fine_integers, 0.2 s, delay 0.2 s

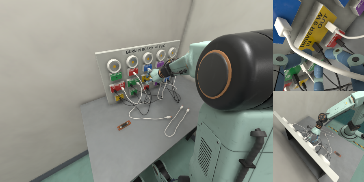R 529 -221 980, 75 2 -66, -66 -4 -75, 27, tips 0 -22 147, 19 11 146, -19 11 147. Base. Head -31 39. Camera 74 165 1344, 66 -41 -63, -52 -85 0
52857,-22083,98001,-17649,16762,-7737,2729,0,-2175,14682,1856,1071,14650,-1865,1118,14683,0,0,0,-5486,6790

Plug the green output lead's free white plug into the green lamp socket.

51333,-22151,99348,-17289,17034,-8211,2722,0,-2151,14673,1856,1053,14655,-1848,1121,14687,7,0,1,-5475,6796
